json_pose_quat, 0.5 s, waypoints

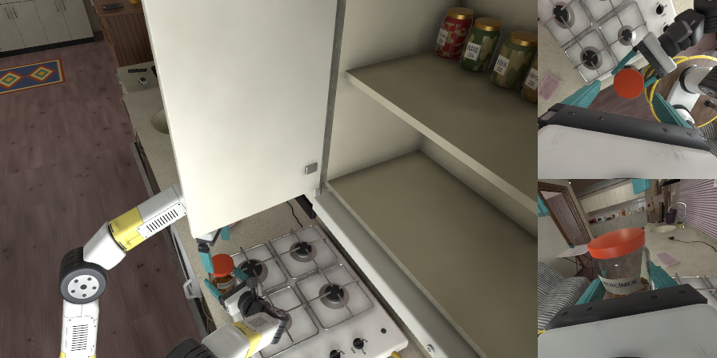R 498 -80 1197, 53 82 -23, 84 -54 0, 80. L 491 -88 1324, 1 -3 -100, -100 -3 -1, 110. Camera -143 -463 2219, 72 24 -65, 31 -95 -1
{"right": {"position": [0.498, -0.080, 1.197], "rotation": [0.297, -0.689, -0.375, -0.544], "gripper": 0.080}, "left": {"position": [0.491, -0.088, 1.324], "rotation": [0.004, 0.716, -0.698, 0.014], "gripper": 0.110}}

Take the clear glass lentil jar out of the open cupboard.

{"right": {"position": [0.498, -0.081, 1.199], "rotation": [0.296, -0.690, -0.375, -0.544], "gripper": 0.070}, "left": {"position": [0.491, -0.093, 1.321], "rotation": [0.001, 0.710, -0.704, -0.001]}}
